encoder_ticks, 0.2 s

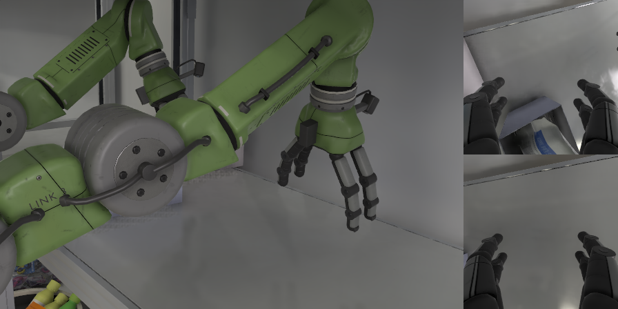R joints 7 28 69 26 139 139 -142, 660 -217 89, 24 18 -95, -3 -98 -19, 123, tips 18 -70 148, 18 69 148, -18 69 148, -18 -69 148. L joints 0 24 63 40 149 142 -158, 647 97 100, 24 -40 -89, -46 -85 26, 118, tips 18 67 147, 18 -67 147, -18 -67 147, -18 67 147. Torso joints 723. Camera 79 -654 335, 65 72 -26, 75 -66 4
2129,2361,2830,2340,3634,3630,431,123,18,-70,148,18,69,148,-18,69,148,-18,-69,148,2047,2317,2768,2507,3748,3664,249,118,18,67,147,18,-67,147,-18,-67,147,-18,67,147,723

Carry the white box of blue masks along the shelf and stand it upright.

2111,2347,2826,2374,3636,3599,463,117,18,-70,147,18,70,147,-18,70,147,-18,-70,147,2035,2245,2794,2615,3759,3609,315,104,18,60,149,18,-54,150,-18,-54,150,-18,54,150,723
